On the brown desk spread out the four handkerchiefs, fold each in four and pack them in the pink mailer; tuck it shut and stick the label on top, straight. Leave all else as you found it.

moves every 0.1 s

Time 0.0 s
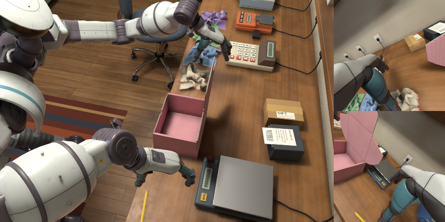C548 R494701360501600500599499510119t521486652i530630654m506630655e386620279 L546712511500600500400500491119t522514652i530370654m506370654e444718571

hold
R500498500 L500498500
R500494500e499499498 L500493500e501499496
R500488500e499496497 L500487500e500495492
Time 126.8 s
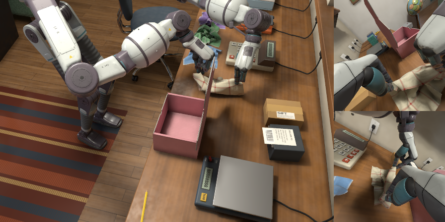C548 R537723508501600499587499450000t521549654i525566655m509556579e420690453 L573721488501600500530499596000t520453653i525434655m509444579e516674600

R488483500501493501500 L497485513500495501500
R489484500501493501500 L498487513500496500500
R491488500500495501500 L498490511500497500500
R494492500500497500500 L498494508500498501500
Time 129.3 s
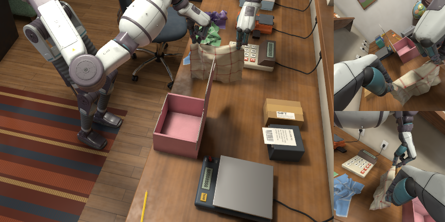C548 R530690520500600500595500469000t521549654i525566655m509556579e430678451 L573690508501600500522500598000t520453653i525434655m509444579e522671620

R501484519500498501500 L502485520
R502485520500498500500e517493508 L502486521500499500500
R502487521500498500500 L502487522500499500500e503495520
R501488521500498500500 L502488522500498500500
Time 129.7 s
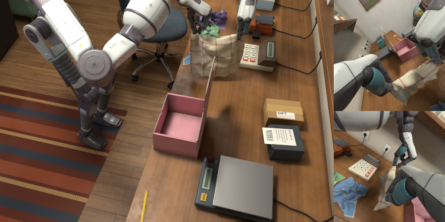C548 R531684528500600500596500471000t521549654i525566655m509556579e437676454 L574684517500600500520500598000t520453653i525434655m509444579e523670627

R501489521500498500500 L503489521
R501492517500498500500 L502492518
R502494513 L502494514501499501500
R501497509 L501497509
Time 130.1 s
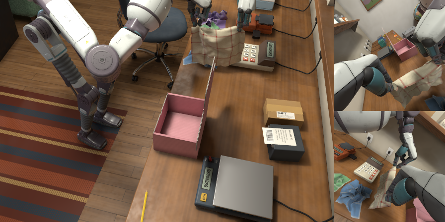C548 R532680536500600500597500474000t521549654i525566655m509556579e443675459 L575680524500600500518500598000t520453653i525434655m509444579e524669634

R501498506 L500498505
hold
hold
hold
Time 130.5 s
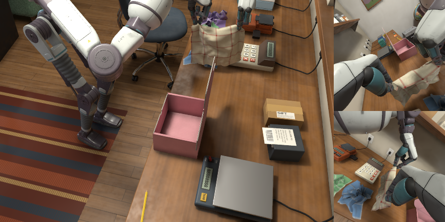C548 R532680537500600500597500474000t521549654i525566655m509556579e444675460 L575680526500600500517500598000t520453653i525434655m509444579e524668635

hold
hold
hold
hold
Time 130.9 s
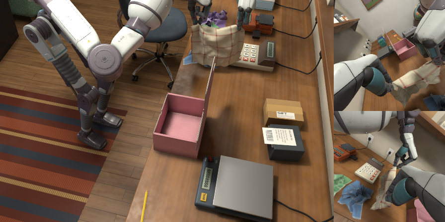C548 R532680537500600500597500474000t521549654i525566655m509556579e444675460 L575680526500600500517500598000t520453653i525434655m509444579e524668635

hold
hold
hold
hold
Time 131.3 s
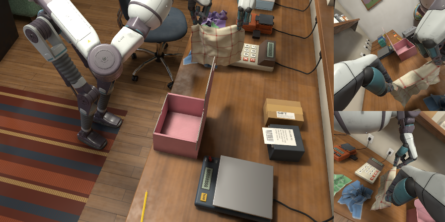C548 R532680537500600500597500474000t521549654i525566655m509556579e444675460 L575680526500600500517500598000t520453653i525434655m509444579e524668635

hold
hold
hold
hold
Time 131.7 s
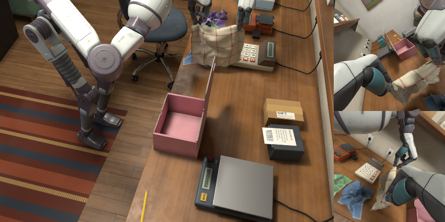C548 R532680537500600500597500474000t521549654i525566655m509556579e444675460 L575680526500600500517500598000t520453653i525434655m509444579e524668635

hold
hold
hold
hold
L501500501
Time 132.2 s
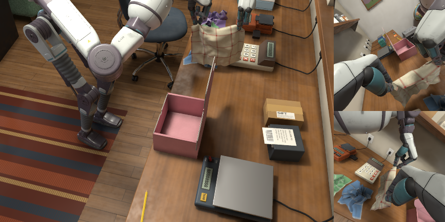C548 R532680537500600500597500474000t521549654i525566655m509556579e444675460 L575680526500600500517500598000t520453653i525434655m509444579e524668635

R500501503500499500500 L501501503
R501503506 L502503506
R502506510 L502508510499500500500
R502509510 L503512511
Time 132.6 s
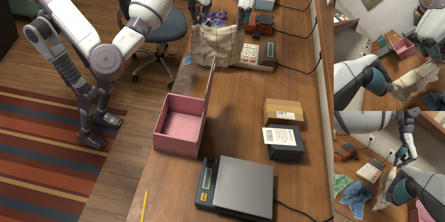C548 R532682540500600500597500475000t521549654i525566655m509556579e445676461 L576682529500600500517500598000t520453653i525434655m509444579e523669637

R500513504 L501516504
R499516495 L499518494
R496519486e484506488 L496520485
R495521481e480505485 L495520481
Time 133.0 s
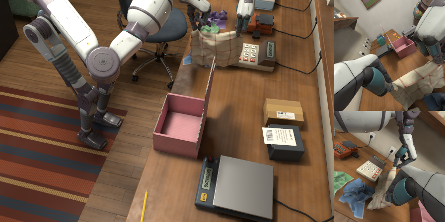C548 R532689537500600500597500475000t521549654i525566655m509556579e441678460 L575690526499600499517501598000t520453653i525434655m509444579e521673636

R495520480 L495520481
R495520482 L496519483
R495519484 L496519483
R496518483 L496519483
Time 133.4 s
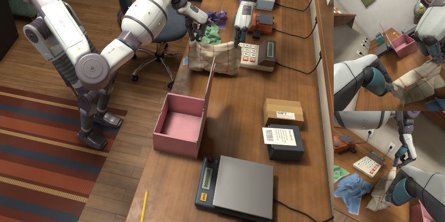C548 R530697530500600500597500475000t521549654i525566655m509556579e432681455 L573698518499600500517500598000t520453653i525434655m509444579e520676631

R496518483 L495518482
R495519482 L495518482
R495518482 L496517482500500499500
R495517481 L496517482
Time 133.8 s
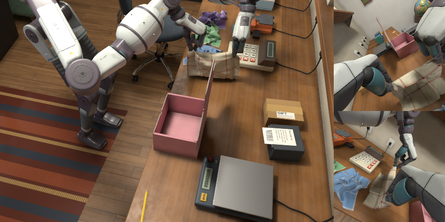C548 R528705522500600500597500475000t521549654i525566655m509556579e424683451 L571705511500600500517500598000t520453653i525434655m509444579e518678626

R496517482e481500488 L495517482
R495518482 L495517483
R495517482 L495518482
R495517482 L496518482
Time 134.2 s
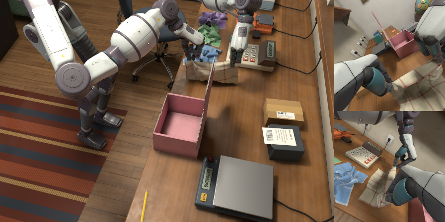C548 R526712515500600500597500475000t521549654i525566655m509556579e416684446 L569713503500600500518500598000t520453653i525434655m509444579e516681620

R496517482 L496517481
R496518482 L496517482
R495518482 L495518483
R495518482 L495518483
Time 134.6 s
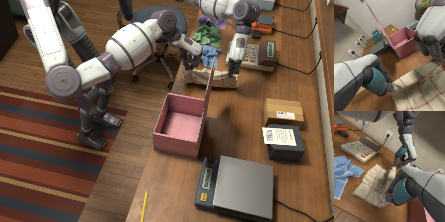C548 R524719507500600500597500475000t521549654i525566655m509556579e408685443 L567720496500600500517500598000t520453653i525434655m509444579e514683614

R495518483 L496517482
R496518482 L496518482
R495519483e484498492 L496518482
R495518482 L495518482
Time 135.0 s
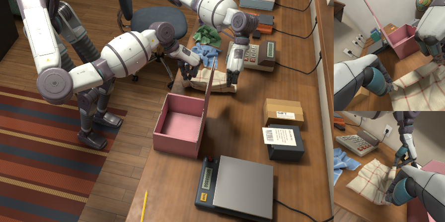C548 R522727500500600500597500475000t521549654i525566655m509556579e402685441 L565728488500600500518500598000t520453653i525434655m509444579e512684607

R496517482 L496517483
R496517482 L496516482
R495517481 L495516482
R495516481 L495515481
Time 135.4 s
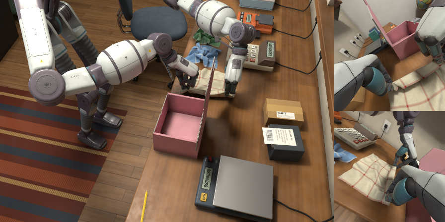C548 R520734492500600500597500475000t521549654i525566655m509556579e395685439 L563735480500600500517500598000t520453653i525434655m509444579e510685600

R495513482 L495514482
R496511485 L496511484
R497508489 L497509489
R498505494 L498505494
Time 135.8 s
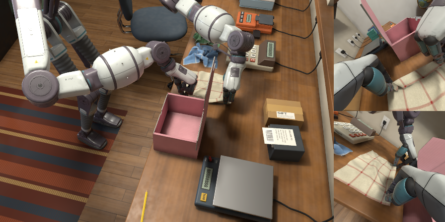C548 R518739486500600500597500475000t521549654i525566655m509556579e391684437 L561739474500600500518500598000t520453653i525434655m509444579e508684593

R499502497 L500502498
hold
L500500500
hold
Ri504476490
Rt502513495i502486495m500499503 Lt502495498i501505498m500501503
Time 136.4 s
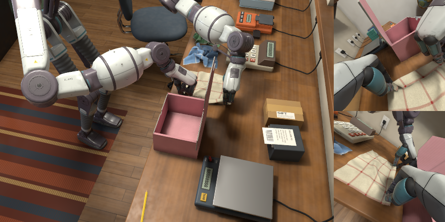C548 R518739486500600500597500475000t521549654i525566655m509556579e390684437 L561740474500600500517500598000t520453653i525434655m509444579e507684593

R500499501t501494499i498509500m500500507 L500498500t501509500i498487501m500502509
R500497501t500481499i496522500m500499512 L500496500t501518500i497477501m500500510
R500495500t502496501i499509501m500499510 L500494500t501502501i499493501m500500508
R500494500t500503500i500497499m500500503 L500493500t500496500i501504499m500500503
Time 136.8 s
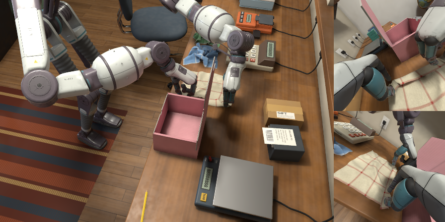C548 R518738486500600500597500475010t521537653i523581656m509554591e390684437 L561738474500600500517500598012t521464654i523418657m509445589e508684593

R500493500t500504500i501494499m500500502 L500492500t500496500i501505499m500500503
R500491500t500497499i500502499m500500502 L501490501t500505500i500497499
R500490501t500491500i499508500e503494496 L501489501t500509500i499491499m500500502
R500490502t500490500i499510500 L501488500t500511500i498490500e505494503
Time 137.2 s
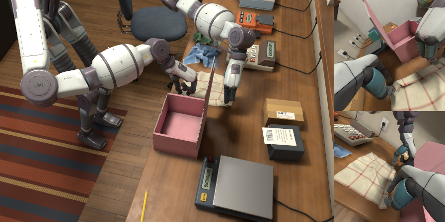C548 R518734486500600500597500475007t521538653i523578655m509554593e391682436 L562734474500600500517500598010t521464654i523421655m509445592e509683594

R500490502t500489500i499511500 L501489500t500511500i498489500
R500488501t500490500i499510500 L502488500t500508500i499492500
R499489502t500493500 L501489501t500505500
R499489502 L501489501
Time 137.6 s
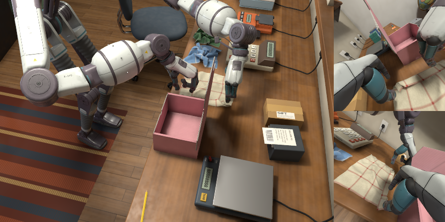C548 R518730487500600500597500475025t521526653i522590655m509554593e391681435 L562729475500600500517500598026t521474653i522410655m509445593e510681594

R499490503 L502490501
R500491502 L502492501
R500493502 L502494501
R500495502 L501496501
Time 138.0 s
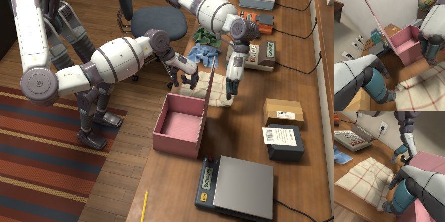C548 R518726488500600500597500475027t521525653i522591655m509554593e392680435 L563726475500600500517500598027t521475653i522409655m509445593e511680595

hold
R500499500 L500499500
hold
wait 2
R500500501499500500500t500497500i499503500 L501500502500499500500
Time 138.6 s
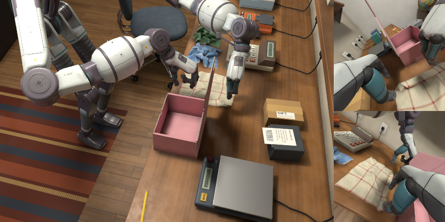C548 R518725488500600500597500475027t521525653i522591655m509554593e393680434 L563725475500600500517500598027t521475653i522409655m509445593e511680595

R501500502498500501500t500494500i499506500 L502500506500498500500
R502500504496500501500t500491500i499509500 L503500511500497500500
R503500505494500501500t501490500i500510500 L504500515500496500500
R504501506492500502500t500489500i500511500 L506501519500495500500
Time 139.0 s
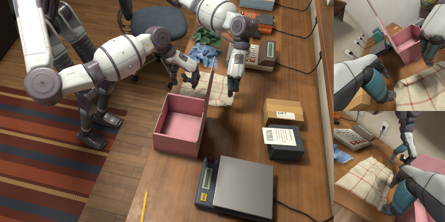C548 R518725489499600495597500475041t521516653i521600655m509554593e396680436 L564725479500600500513500599027t521475653i522409655m509445593e512682599

R505501505490500502500t500489500i500511500 L507500521500495500500
R506502506490499502500t500489500i500510500 L506500521499494501500
R506503506490500502500t500489500i500510500 L505501520499494501500
R506503506490500503500t500489500i500510500 L506501520500494500500
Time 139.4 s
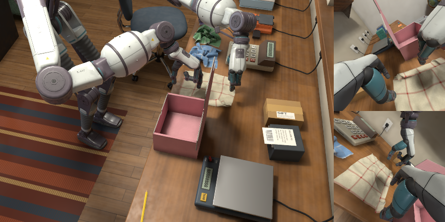C548 R520726491496598481597499475062t521502653i521614655m509554593e403682439 L567726488500600499505501600027t521475653i522409655m509445593e512685608

R506503506490500503500t500492500i500508500e521500508 L506500519500494500500
R506504506490500502500 L505502518500494500500
R506505505490500502500 L504502518500495500500
R506505505491500502500 L504501517500495500500
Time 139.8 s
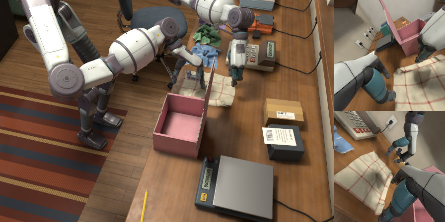C548 R523728492492594467597499475074t521494653i521623655m509554593e412683443 L569726495500600499496501600027t521475653i522409655m509445593e511687616

R506505504491500502500 L504502516500494500500
R507505504490500502500 L504503515500494500500
R507506504490500502500 L504504514500495500500
R508508504490500503500 L504507514500495500500
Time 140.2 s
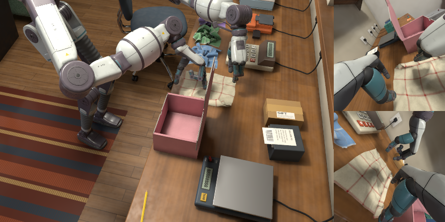C548 R525730493489589455597499474074t521494653i521622655m509554593e419684448 L571727502500600499488501599027t521475653i522409655m509445593e510690622

R508510504490500503500 L503511513500495500500
R508511503490500502500e518499511 L502513512500495500500
R508511502491500502500 L502516512500496500500
R509512502491499502500 L502518512500495500500
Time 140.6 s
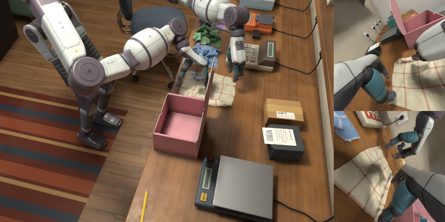C548 R529734494486581443597499474074t521494653i521622655m509554593e427684453 L572732507500600499481501598027t521475653i522409655m509445593e508693627

R509514503491499502500 L502519511500495500500e495505511
R509513502491500502500 L501518510500496500500e496505509
R508512502492500502500 L502516508500497500500
R505509501495500501500 L501512505500497500500
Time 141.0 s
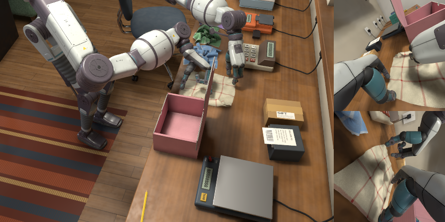C548 R532739495483573433597500475074t521494653i521622655m509554593e433685458 L573740511500600499475501597027t521475653i522409655m509445593e506695631

R503505500497500500500 L501507503
hold
hold
hold
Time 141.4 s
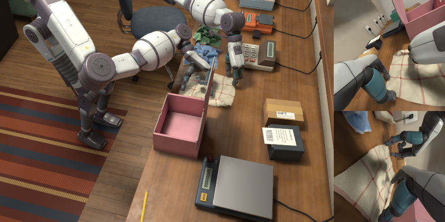C548 R533740494483571431597499475074t521494653i521622655m509554593e434685460 L573742512500600498474502596027t521475653i522409655m509445593e505696632

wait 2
L500502500
L500503500
L499504500
L500503500
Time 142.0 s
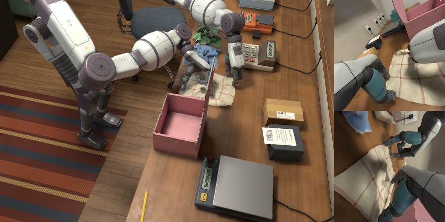C548 R533740494483571432597499475074t521494653i521622655m509554593e434686460 L573743512500600498474502596027t521475653i522409655m509445593e505696632

L500503500
L500503500
L500503500
L500504500
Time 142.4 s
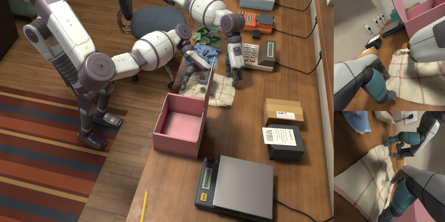C548 R533740494483571432597499475074t521494653i521622655m509554593e434685460 L573743512500600499474501596027t521475653i522409655m509445593e505696631

hold
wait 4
R501501500
Lt501500499
R500501500
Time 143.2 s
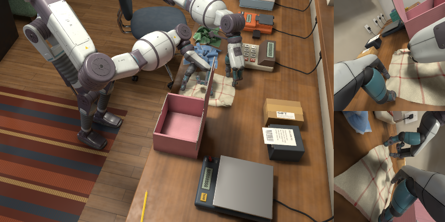C548 R533740495483571432597499475074t521494653i521622655m509554593e434686460 L573743512500600499474501596028t521476653i522409655m509445593e505696631

R500501500
hold
hold
R501501499 Lt501499501
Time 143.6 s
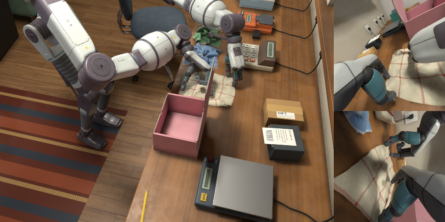C548 R533741495483571432597499475074t521494653i521622655m509554593e434686460 L573743512500600498474502596028t521476652i522409655m509445593e505696631

R501502499 Li499499499
R500502500
hold
Li500500501
Lt500497500i500501501
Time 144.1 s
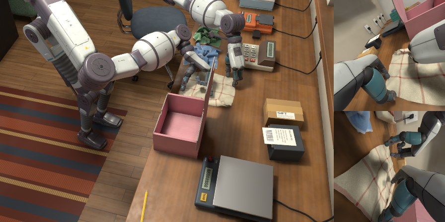C548 R533741495483571432597499475074t521494653i521622655m509554593e434686460 L573743512500600499474501596028t522475653i522408655m509445593e505696631

Lt501492499i501506499m500500497
Lt500489498i501509498m500501496
Lt500492499i500506499m500500496
Lt500497500i500501501m500500496
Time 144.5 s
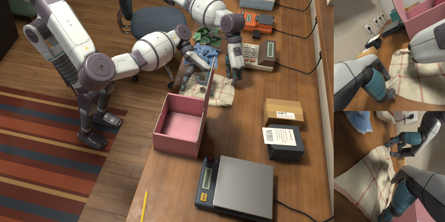C548 R533741495483571432597499475074t521494653i521622655m509554593e434686460 L573744512500600499474501596017t522468652i523416654m509446588e505696631

Li500498501m500500496
Lm500500497
Rt500499500i500501500 L500504500i500499500m500500499
R501502500 Lm500500502
R501503500t500499500 Lm500500503
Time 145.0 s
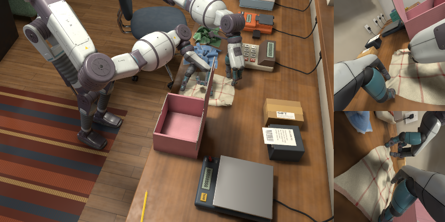C548 R533741495483571432597499475074t521493653i521622655m509554593e434686460 L573744512500600499474501596018t522468653i523414654m509446585e505696631

R500503500 Lt500500501m500500503
R500502499 Li500499500m500500503
R500502499
R501503500
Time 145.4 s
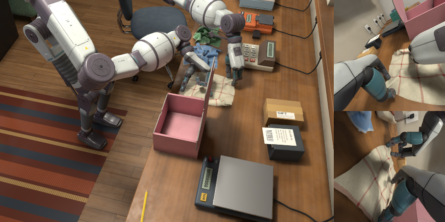C548 R533742494483571432597499475075t521493653i521622655m509554593e433686460 L573743512500600499474501596018t522468653i523413654m509446589e505696631

R501503500 Lm500500501
R501503500 L499504500m500500501
hold
R500502500 L500504500
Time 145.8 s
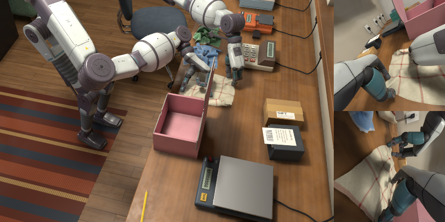C548 R533743495483571432597499475075t521493653i521622655m509554593e433687461 L573743512500600499474501596018t521468653i523413654m509446590e505696631

R500500500t501500500 Lm500500501
hold
hold
R501501499
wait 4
R500500498
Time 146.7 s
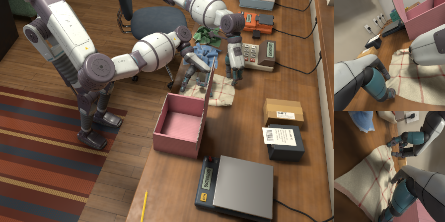C548 R533743494483571432597499475075t521492653i521622655m509554593e433687460 L573743512500600499474501596018t522468653i523413654m509446591e505696631

R499500497
R499500495
R499500495
R498499494
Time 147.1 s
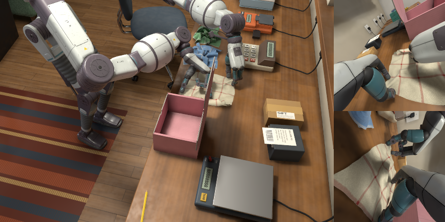C548 R532743493483571432597499475075t521492653i521622655m509554593e432686459 L573743512500600499474501596018t522468653i523413654m509446591e505696631

R498499494
R499500494
R499501494500500501500
R499501494
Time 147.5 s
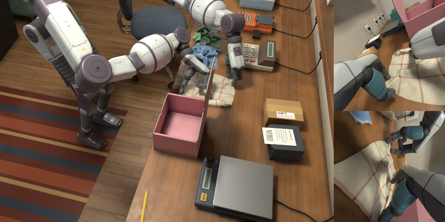C548 R532742490483571432597499475075t521492653i521622655m509554593e431686458 L573743512500600499474501596018t522468653i523413654m509446591e505696631

R499500494
R499500495
R499500495
R499501494
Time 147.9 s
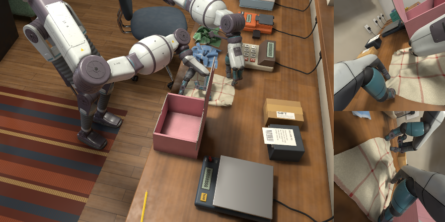C548 R531742488482571431597500475075t521492653i521622655m509554593e430686456 L573743512500600499474501596018t522468653i523413654m509446591e505696631

R499501494
R499501494
R499500494
R499500494
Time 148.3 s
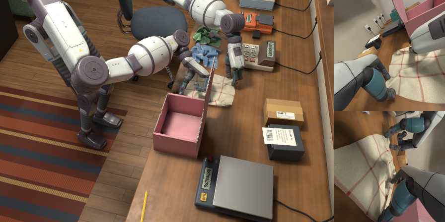C548 R530742486482571431597500475075t521492653i521622655m509554593e428685455 L573743512500600499474501596018t522468653i523413654m509446591e505696631

R499501494
R499501494
R499501494
R499500494
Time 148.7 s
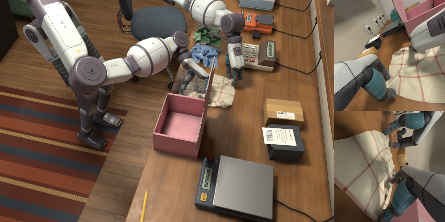C548 R530742483483571432597500475075t521492653i521622655m509554593e427685454 L573743512500600499474501596018t522468653i523413654m509446591e505696631

R499501494e499496496
R499501494
R499500494
R499500494
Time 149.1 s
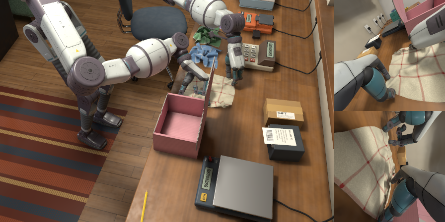C548 R529742481482571431597500475075t521492653i521622655m509554593e426684452 L573743512500600499474501596018t522468653i523413654m509446591e505696631

R499500494
R499501494
R499501494
R499501494
